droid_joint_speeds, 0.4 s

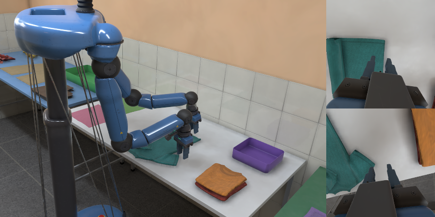R joints -6 4 107 5 -106 -11, 468 -159 91, 7 9 -99, 32 -95 -6, 37. L joints -19 29 70 -11 -89 36, 631 77 93, 22 14 -97, 32 -95 -6, 32. Torso joints 708. Base. Camera -105 -1432 953, 31 86 -40, 95 -31 5

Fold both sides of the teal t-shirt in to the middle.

[-0.27, -0.02, -0.12, -0.17, 0.03, -0.06, 0.61, 0.13, 0.40, -0.84, 0.10, 0.40, 0.21, 0.66, 0.000, 0.000, 0.000, 0.000]
